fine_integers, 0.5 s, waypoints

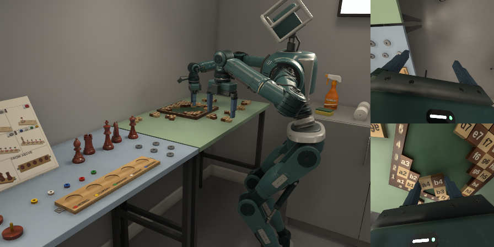R 561 -197 869, -1 0 -100, 42 -91 -1, 58. L 266 439 1013, 0 1 -100, -86 50 0, 110. Base. Camera 23 1690 1373, 28 -91 -31, -95 -30 2
56108,-19706,86945,-30655,-6721,164,5838,26554,43855,101254,-15651,27210,111,11000,0,0,0

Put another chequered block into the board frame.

60826,-14765,86308,-31258,3409,61,4723,26563,43857,101276,-15649,27207,99,11000,20,-3,3
